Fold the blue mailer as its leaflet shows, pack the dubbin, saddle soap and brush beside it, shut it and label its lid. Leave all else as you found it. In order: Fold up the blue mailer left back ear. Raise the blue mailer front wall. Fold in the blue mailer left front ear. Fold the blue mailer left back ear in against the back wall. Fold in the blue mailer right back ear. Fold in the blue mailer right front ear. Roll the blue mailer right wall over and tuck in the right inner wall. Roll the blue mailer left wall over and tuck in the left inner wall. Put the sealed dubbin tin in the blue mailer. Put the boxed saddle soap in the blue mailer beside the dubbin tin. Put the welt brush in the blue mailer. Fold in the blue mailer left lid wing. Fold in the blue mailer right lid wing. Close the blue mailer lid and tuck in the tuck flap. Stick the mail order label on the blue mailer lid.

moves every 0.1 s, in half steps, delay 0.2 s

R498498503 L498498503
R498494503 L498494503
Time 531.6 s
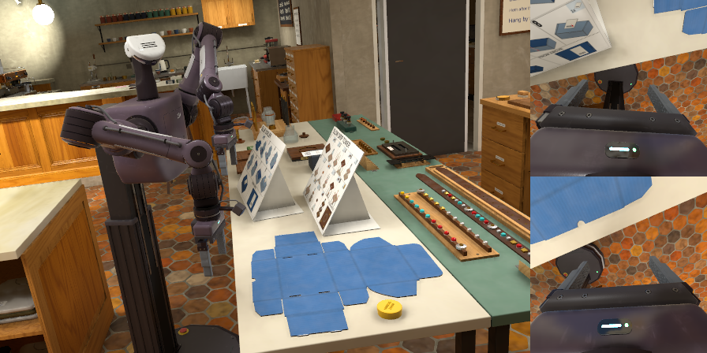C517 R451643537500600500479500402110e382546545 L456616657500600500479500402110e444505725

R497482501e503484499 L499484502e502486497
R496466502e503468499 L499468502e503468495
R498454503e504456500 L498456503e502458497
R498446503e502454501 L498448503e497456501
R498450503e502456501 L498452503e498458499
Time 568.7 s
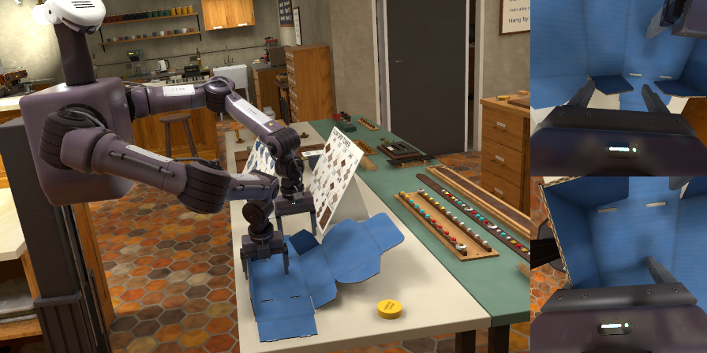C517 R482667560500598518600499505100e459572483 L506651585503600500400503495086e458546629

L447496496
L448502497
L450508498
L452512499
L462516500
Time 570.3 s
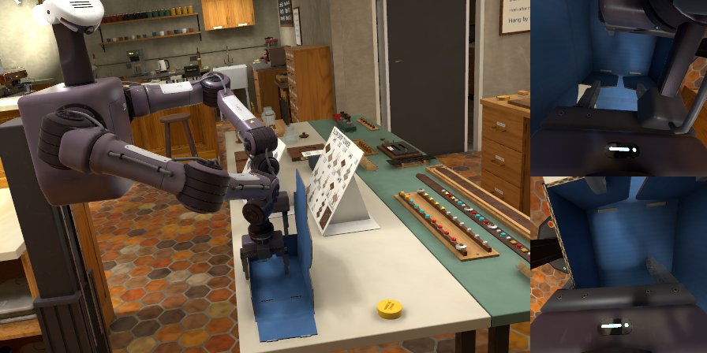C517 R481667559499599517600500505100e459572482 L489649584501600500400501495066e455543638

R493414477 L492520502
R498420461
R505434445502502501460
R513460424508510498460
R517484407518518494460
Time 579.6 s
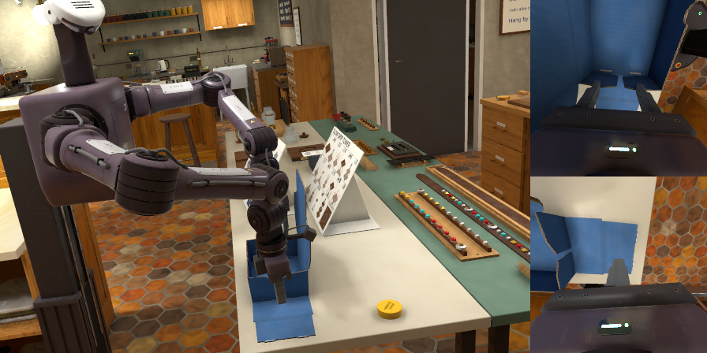C517 R492652491505600501515500401000e441555442 L489649583501600500400501495066e455543638

R505570465495514497500
R500546484497508498500
R499514497
R499500502
hold
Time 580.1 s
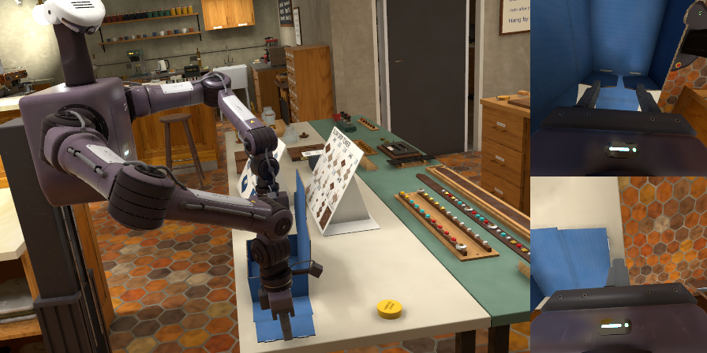C517 R493665482507600497506497400000e440560441 L489649583501600500400501495066e455543638

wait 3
R500498504
hold
R501498503
hold
hold
R493508503500502500500
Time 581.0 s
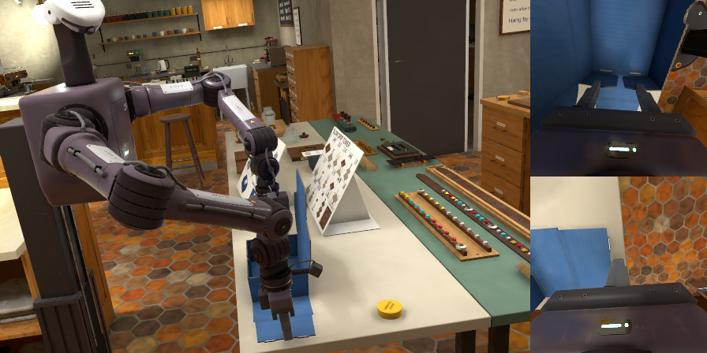C517 R493665482507600497506497400000e440560441 L489649583501600500400501495066e455543638

R489518507
R492518509
R498510508
R498504511
R497500517
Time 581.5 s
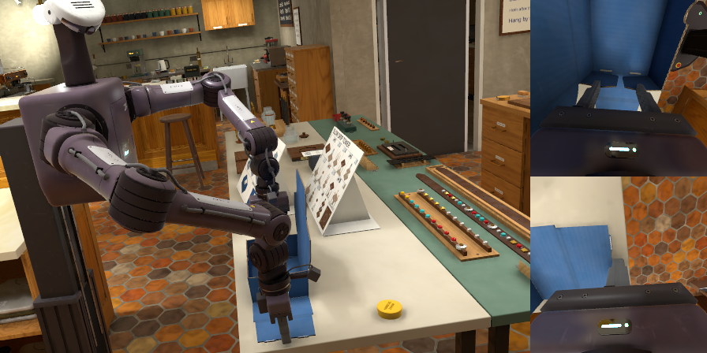C517 R492668483507600497505497400000e440561442 L489649583501600500400501495066e455543638

R499490518500500500500
R499476518502500501500
R499466521513498501500
R499464525525498501500
R498464529534498502500
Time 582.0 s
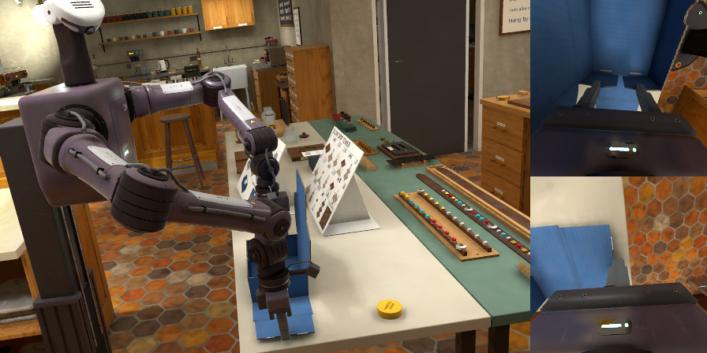C517 R492665484507600497504496400000e440561442 L489649583501600501400501495066e455543638

R497464536538496502500
R498466541541496502500
R498472546541496502500
R497484547541496502500
R498498546538496502520
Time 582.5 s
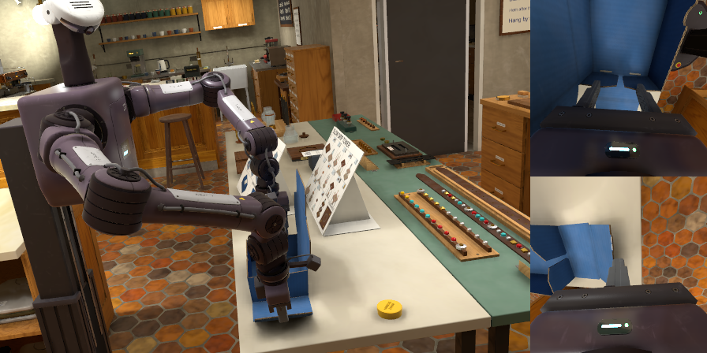C517 R492656489506596527506527404000e432558435 L489649583501600501400501495066e455543638

R497516536532496501500
R498524527528498501540
R497512520525500501500
R497490524525498501540
R496480526521498501538
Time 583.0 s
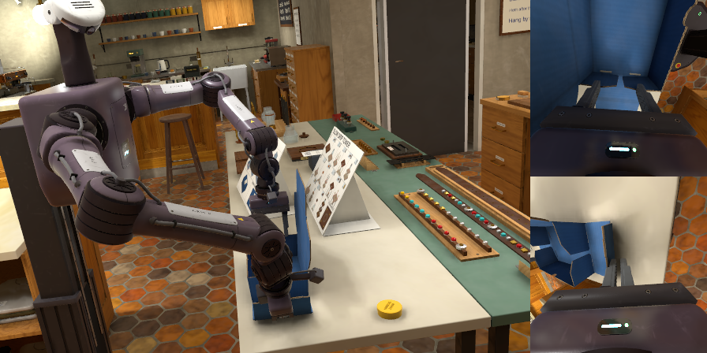C517 R491658497504584555507554416014e429561434 L489649583501600500400501495066e454543638

R496476533518498501500
R494474545516498500500
R495474555513498501500e510500506
R495494555
R495514555
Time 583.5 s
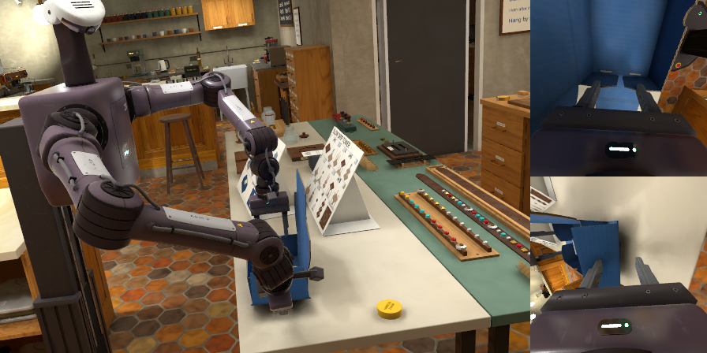C517 R491652506502572569508569428060e428563434 L489649583501600500400501495066e455543638

R494510552500500500500
R495496551
R497486552494500499500
R497482552488500500500
R499482548482502499500
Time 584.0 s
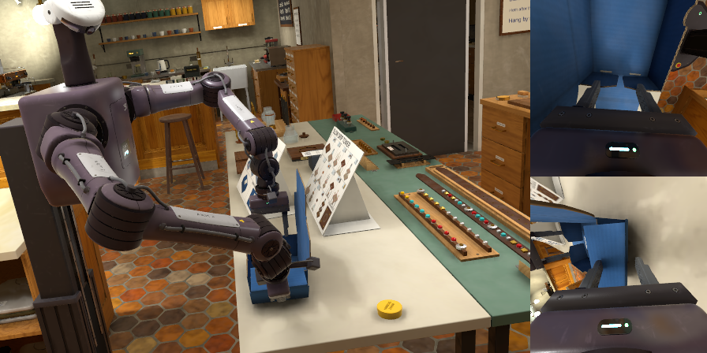C517 R490652520502571570508570429060e431565437 L489649583501600500400501495066e455543638

R499486544478502498500
R497488536475502499500
R498490527475500499500
R498494515484500500500
hold
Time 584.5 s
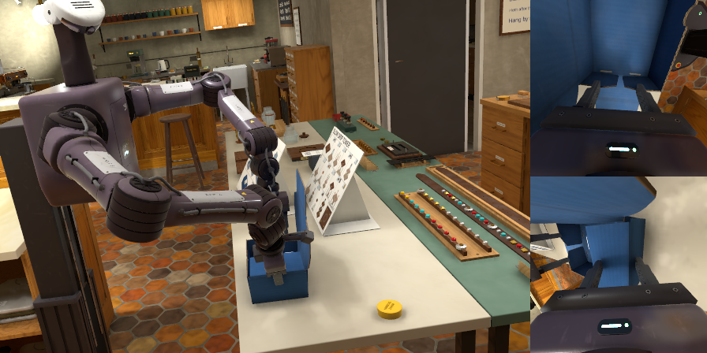C517 R490648531503583556507555417060e438565441 L489649583501600500400501495066e455543638

hold
hold
hold
hold
R499502502
hold
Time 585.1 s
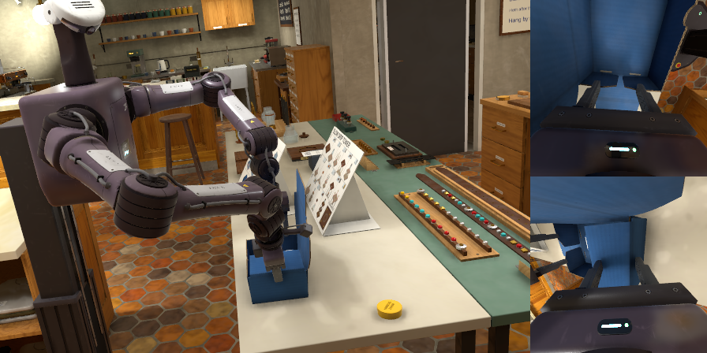C517 R490648532503585552507552415060e440564443 L489649583501600500400501495066e455543638

R499502502
hold
R499500502498500499500
R500504500497500498485
R503516499489502491500e508498507
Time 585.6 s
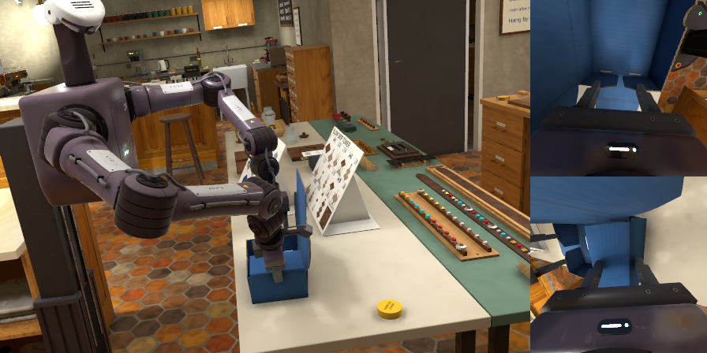C517 R490648532503585552507552415060e440564443 L489649583501600500400501495066e455543638

R507530497478504482474e512500512
R510534495474506477500
R515536495474506477483
R517536499474506477500
R519534500475506476496
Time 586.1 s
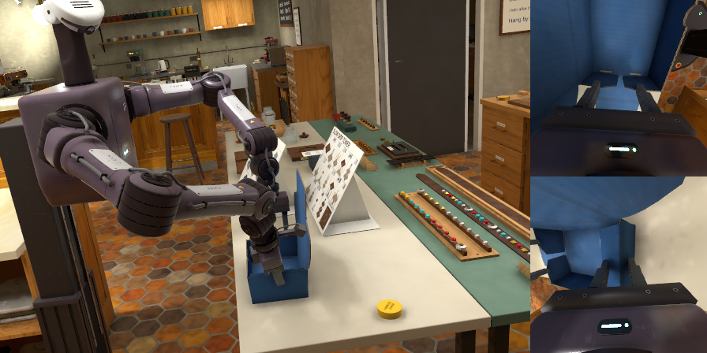C517 R491654529517591537510536407029e442564445 L489649583501600500400501495066e455543638

R514524499479506480500
R513522498483506485500
R512522496485506486500
R510522495485506486500
R510522495484508488500
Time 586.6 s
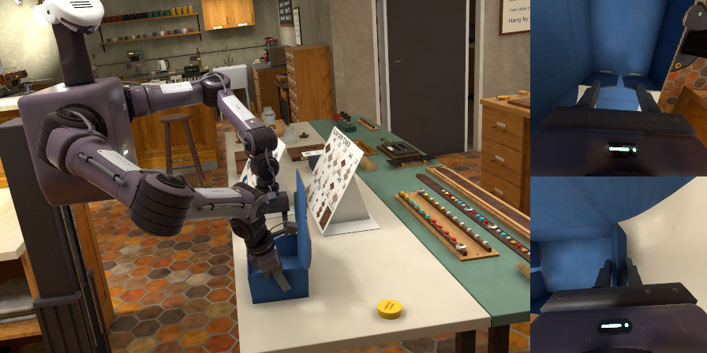C517 R495659529534592518510515402025e446568451 L489649583501600500400501494066e455543638

R509520494484508488500
R508518491484508488500e516508531
R508516491484508488500e515510533
R507510492488506493500
R502508497495504497476
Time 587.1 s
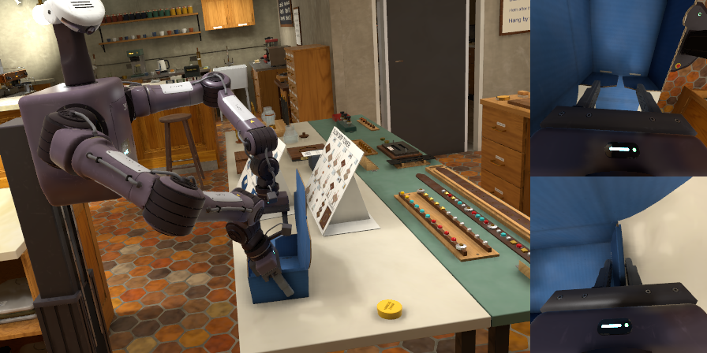C517 R497664529546589501504499400024e450571458 L489649583501600500400501494066e455543638

hold
hold
hold
hold
hold
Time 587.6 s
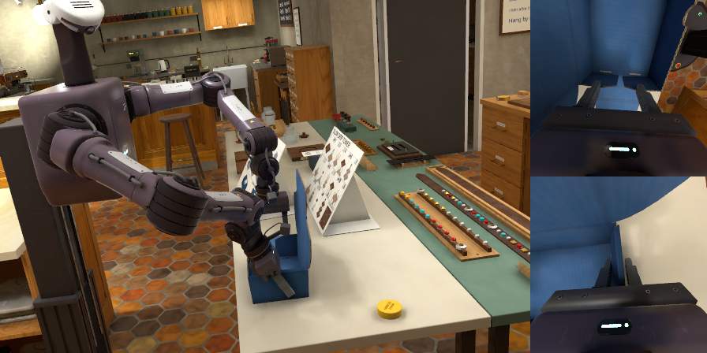C517 R497664528547588499502498400019e450572459 L489649583501600500400501494066e455543638

R502508504
R502516504
R502524504495504497497
R502532504
R503540502
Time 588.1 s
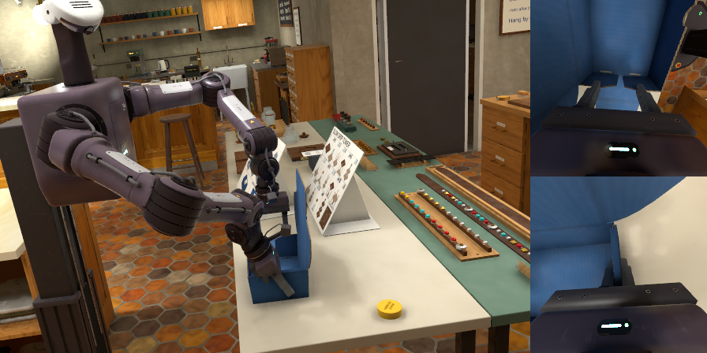C517 R497664528546589501504499400008e449571458 L489649583501600500400501494066e455544638

hold
R502540501494504499506
hold
R501536503494504499510
R502532504495504497504
